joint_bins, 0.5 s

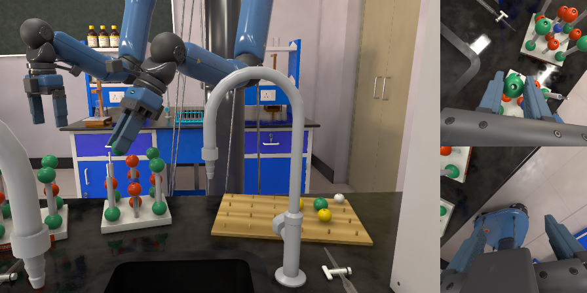R joints 5 11 103 0 -113 1, 488 -251 1002, 0 0 -100, -10 -99 0, 94. L joints -12 8 97 11 -74 161, 578 68 986, 46 -28 -84, -52 -85 0, 32. Torso joints 820. Base. Camera 1067 521 1135, -88 -40 -24, -41 91 -1

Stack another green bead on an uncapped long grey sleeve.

128 128 128 128 128 128 255 121 138 110 128 135 125 73 128 128 128 128
